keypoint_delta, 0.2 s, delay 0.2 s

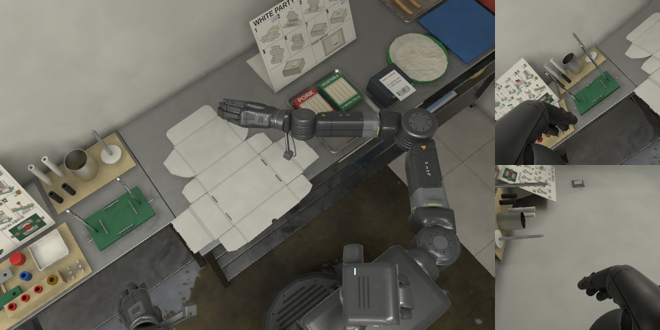R -85 1146 686, -49 55 68, -86 -41 -30, 96, tips 15 -12 123, 21 106 124, 4 106 125, -13 107 122, -28 104 102. L -282 1082 109, 0 100 0, 58 0 -81, 96, tips 15 12 123, 21 -106 124, 4 -106 125, -13 -107 122, -28 -104 102. Base. Camera 2261, -5 91 40, 100 5 0

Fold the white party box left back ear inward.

R548551563585577338583606501t500500500r500500500l500500500 B500500500
